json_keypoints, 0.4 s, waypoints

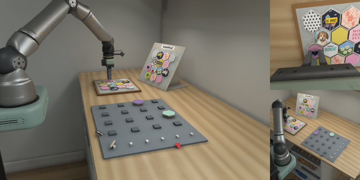R 493 401 863, 0 0 -100, 0 -100 0, 21. Camera 264 -941 1230, 27 91 -32, 96 -29 0
{"arm": {"points": [492.4, 401.2, 983.1, 493.0, 421.8, 863.2, 493.0, 381.1, 863.1]}}

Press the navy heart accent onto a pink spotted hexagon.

{"arm": {"points": [492.5, 401.4, 972.5, 493.1, 418.1, 852.5, 493.0, 385.1, 852.4]}}
